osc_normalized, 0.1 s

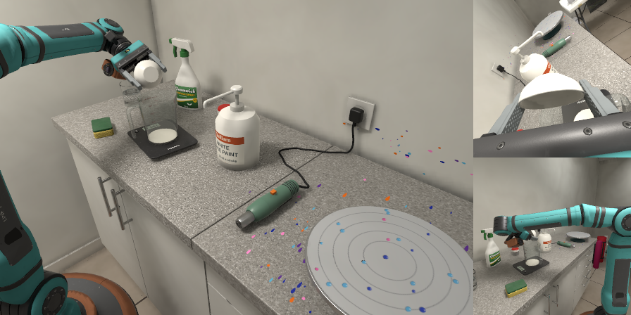R 573 92 229, 8 -91 -41, -93 9 -36, 83. Camera 81 -810 575, 57 62 -54, 72 -69 -2

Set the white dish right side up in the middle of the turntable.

[-0.002, -0.007, -0.001, 0.081, -0.026, -0.079, -0.33]
